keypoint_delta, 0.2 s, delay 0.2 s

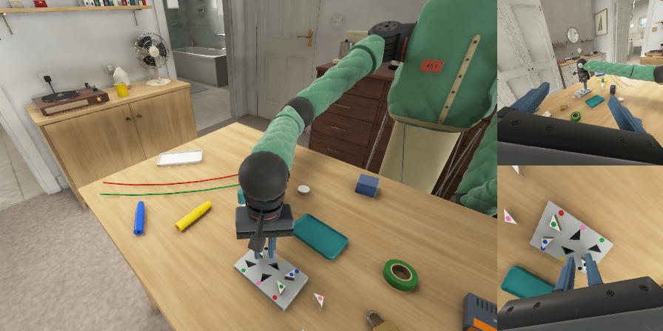R 20 453 339, 1 100 0, -100 1 -4, 20. L 542 179 412, -98 7 -16, -13 37 92, 110. Camera 498, -2 55 84, 100 3 0

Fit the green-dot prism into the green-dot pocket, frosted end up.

R531498440499501503499501498 L500501498501500501500500500
